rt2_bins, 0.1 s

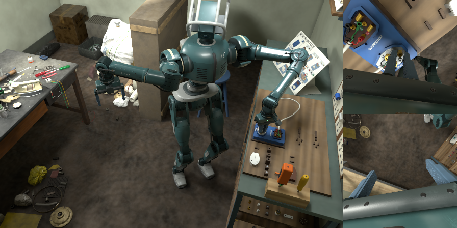R 164 -571 345, 0 0 -100, 0 100 0, 110. L 415 201 83, 1 0 -100, -11 -99 0, 15. Base. Camera 1252 -659 1253, -68 25 -69, 35 94 0

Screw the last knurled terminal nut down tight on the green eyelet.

0 128 128 128 128 128 128 0 128 128 128 127 129 174 219 128 128 128
